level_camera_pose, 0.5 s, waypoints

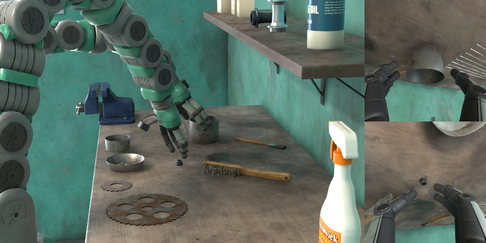R -20 496 1607, 26 92 28, -45 -14 88, 34, tips 0 -26 146, 12 25 147, -12 25 147. L 30 470 1830, 49 83 26, -48 0 88, 105, tips 0 61 146, 12 -62 147, -12 -60 147. Camera 1423, -1 25 97, 100 2 0
R495624652526592528455486588034t500500500i500500500m500500500 L507618708549583526452500588105t500500500i500500500m500500500

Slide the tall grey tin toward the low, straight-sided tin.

R496621652501599511442492581035t500499500 L514623711549583527452500588094t500493499i500508499m500508499
